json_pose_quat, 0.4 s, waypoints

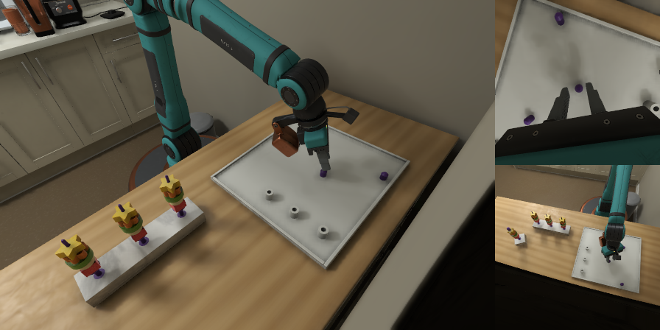R 702 143 63, 27 22 -94, 64 -77 0, 32. Camera 974 -306 540, -58 42 -70, 63 77 -6
{"arm": {"position": [0.702, 0.143, 0.063], "rotation": [0.058, -0.926, -0.336, -0.165], "gripper": 0.032}}

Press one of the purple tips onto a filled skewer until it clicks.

{"arm": {"position": [0.702, 0.142, 0.045], "rotation": [0.058, -0.926, -0.336, -0.164]}}
